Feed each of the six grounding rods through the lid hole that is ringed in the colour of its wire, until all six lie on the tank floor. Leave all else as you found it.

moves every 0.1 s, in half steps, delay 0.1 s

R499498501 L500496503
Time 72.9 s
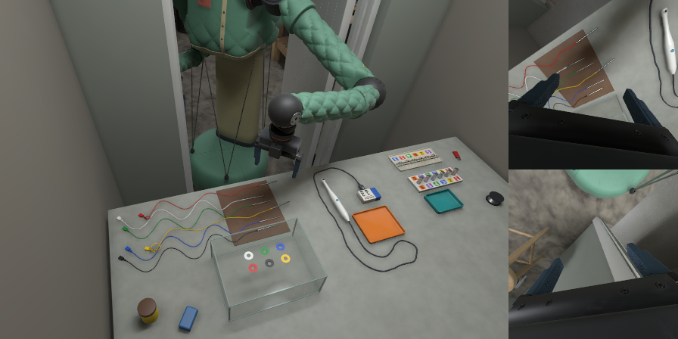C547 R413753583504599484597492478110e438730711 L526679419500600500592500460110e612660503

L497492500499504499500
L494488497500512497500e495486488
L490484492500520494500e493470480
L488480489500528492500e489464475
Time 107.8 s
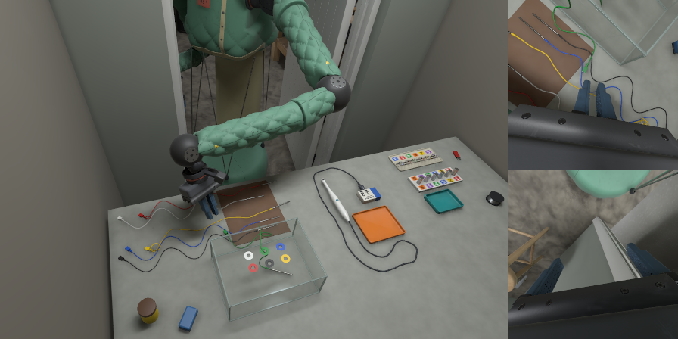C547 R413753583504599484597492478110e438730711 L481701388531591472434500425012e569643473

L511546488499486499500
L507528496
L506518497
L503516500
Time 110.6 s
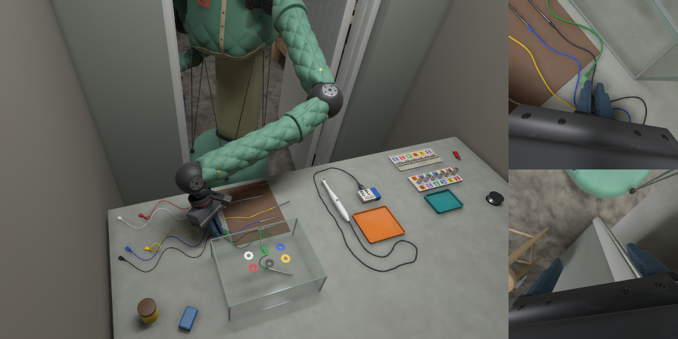C547 R413753583504599484597492478110e438730711 L485717384535591476443500418008e566650473

L500496503500500500497
hold
hold
hold
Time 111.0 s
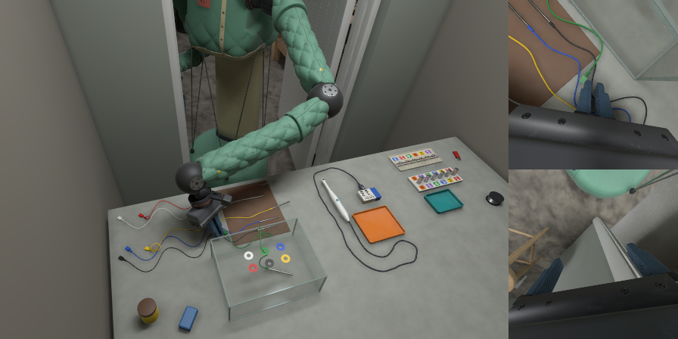C547 R413753583504599484597492478110e438730711 L485717384535591476443500418005e566650473

hold
hold
L498492504
L498484504
L500472506
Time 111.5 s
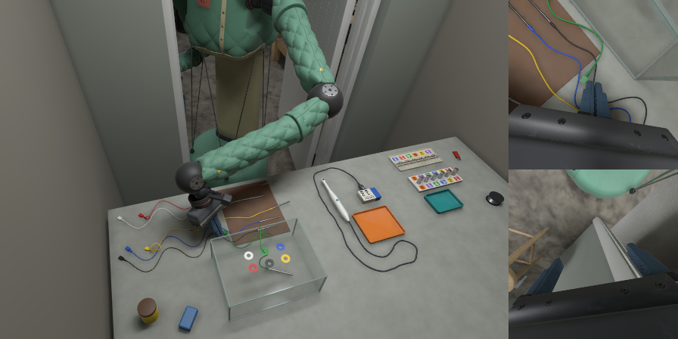C547 R413753583504599484597492478110e438730711 L485717384535591476443500418002e566649473

L501460507
L502448509499504501500
L505436509497510503500
L508422509496514504500
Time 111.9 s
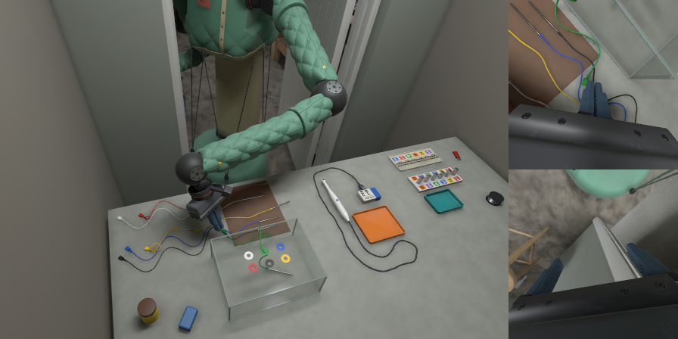C547 R413753583504599484597492478110e438730711 L486706386533591474440499420002e570645473

L508412509497516506500
L510400508497518506500e535458503
L512396508498520504500
L514394506498520504500
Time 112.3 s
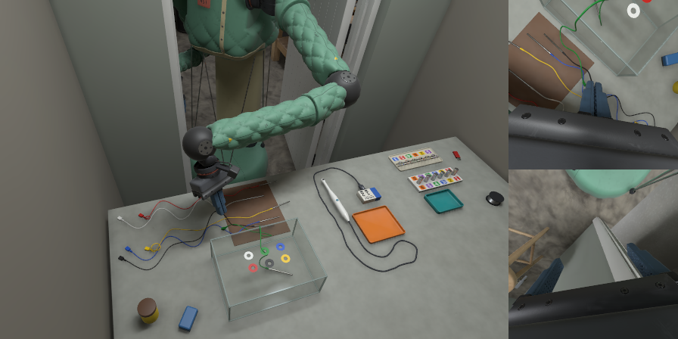C547 R413753583504599484597492478110e438730711 L488689387526591468431495428002e577639474

L514394501498518507500
L513394499498518507500
L513392496497520506500
L512394495497520506500
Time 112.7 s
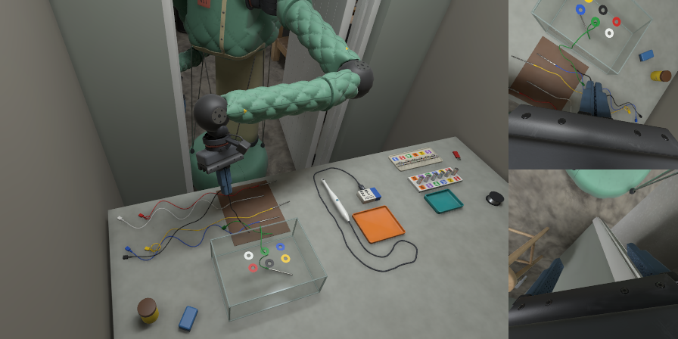C547 R413753583504599484597492478110e438730711 L491667387517592464422490438002e585631476

L516394488497518506500e517462504
L518404478497518506500e514464504
L526412469497520506500e510470502
L532428461497520506500e512478505
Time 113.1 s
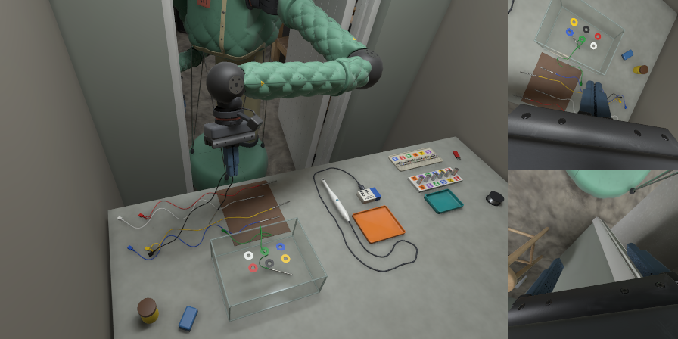C547 R413753583504599484597492478110e438730711 L495646383508591460414486451002e589622477

L537438451497520506500
L546452440497520506500
L550466436497518506500
L553480433495518507500
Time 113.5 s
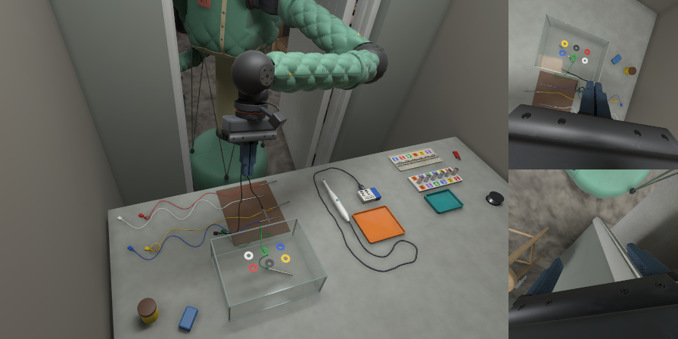C547 R413753583504599484597492478110e438730711 L504634371498591458408481464002e592618478

L552490435495518507500
L548496440496514504500
L538498452497510503500
L529498463
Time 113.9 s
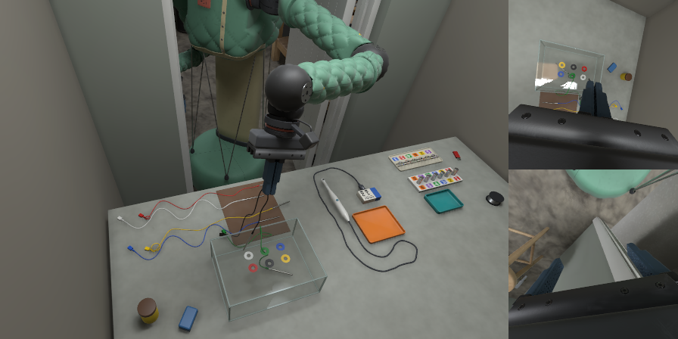C547 R413753583504599484597492478110e438730711 L515633357489590457406477476002e592618479

L521496473
L514496482
L509496492
L503496497499500499500
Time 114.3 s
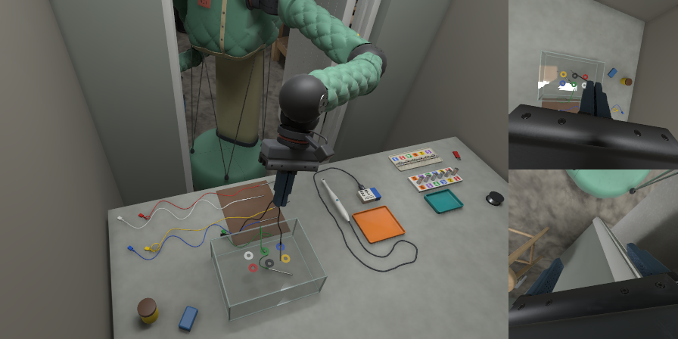C547 R413753583504599484597492478110e438730711 L520634351488589457406476477002e591618478

hold
hold
hold
hold
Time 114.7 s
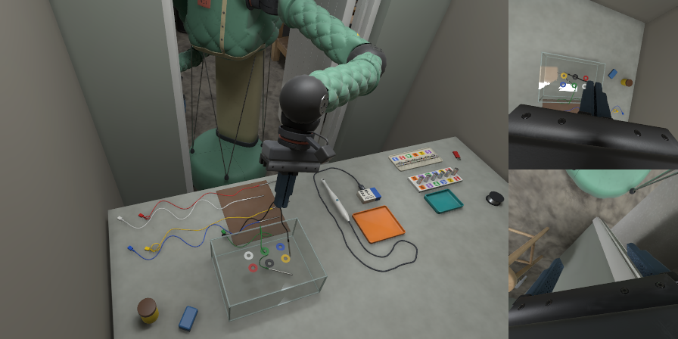C547 R413753583504599484597492478110e438730711 L520634350489589456405477477002e590618478

hold
L498494507
hold
L498496504
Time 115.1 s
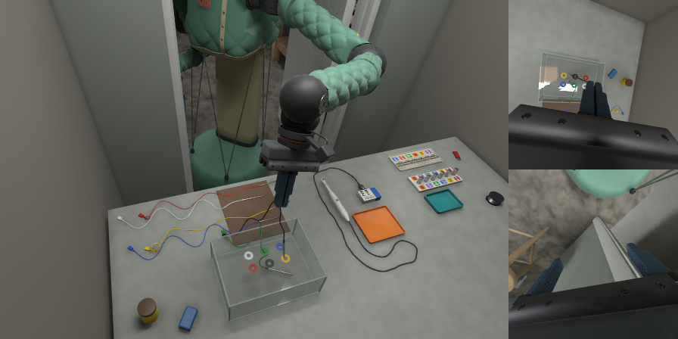C547 R413753583504599484597492478110e438730711 L520634351489589456405477477002e591618478

hold
hold
hold
hold
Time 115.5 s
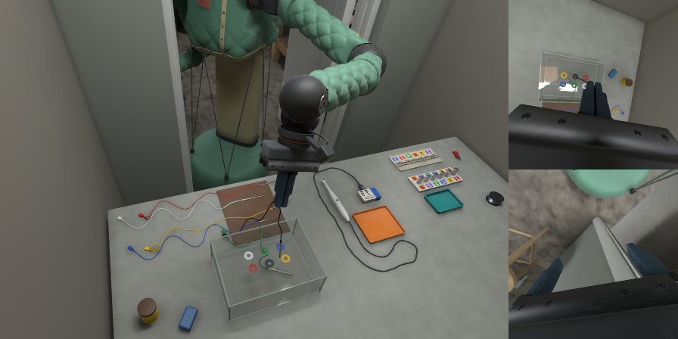C547 R413753583504599484597492478110e438730711 L520634351489589456405477477002e591618478

hold
hold
hold
hold
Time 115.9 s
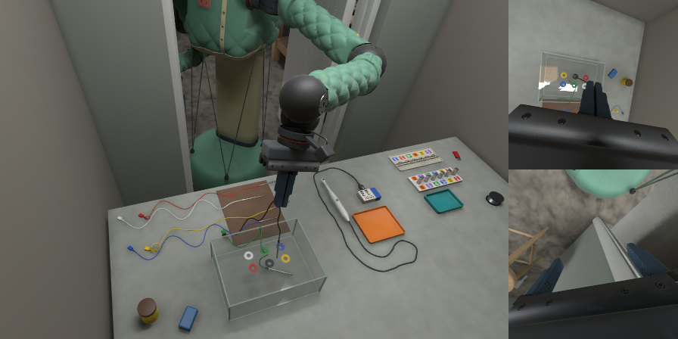C547 R413753583504599484597492478110e438730711 L520634351489589456405477477002e591618478

hold
hold
hold
hold
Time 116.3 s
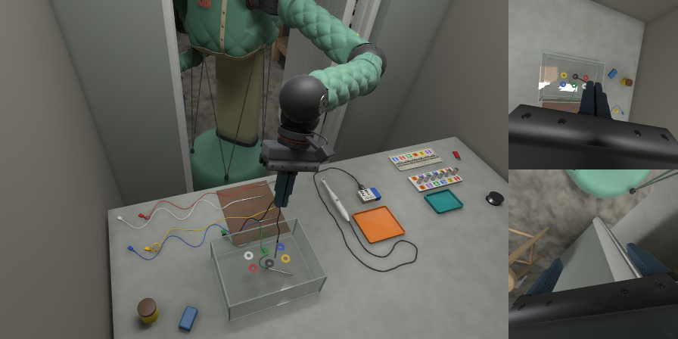C547 R413753583504599484597492478110e438730711 L520634351489589456405477477002e591618478

hold
hold
hold
hold
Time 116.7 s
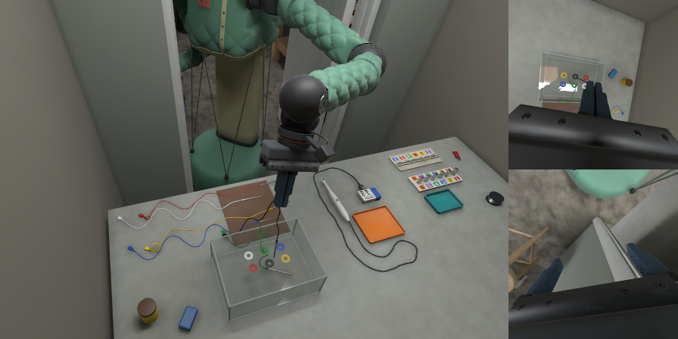C547 R413753583504599484597492478110e438730711 L520634351489589456405477477002e591618478

L490498504e490496495
L483500505
L486502505
L491504505
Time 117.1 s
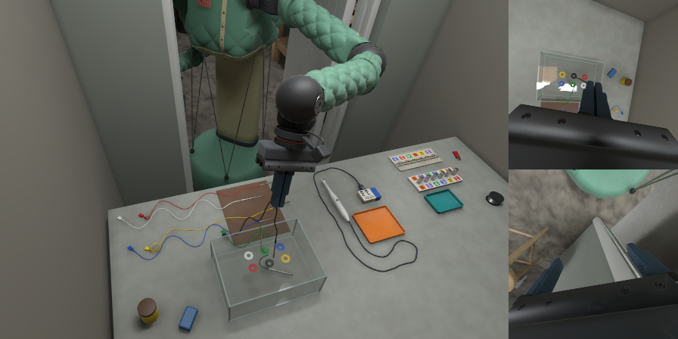C547 R413753583504599484597492478110e438730711 L518634351489589456405477477002e590617478

L498504504
L498502504
L500502503
L503502503
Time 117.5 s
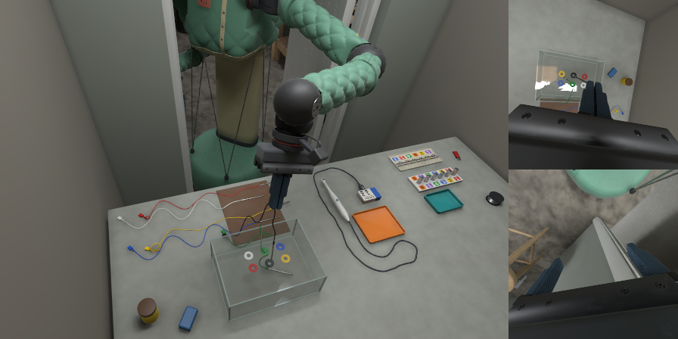C547 R413753583504599484597492478110e438730711 L517636351489589456405477477002e590618478

L506502503
L508502503
hold
hold
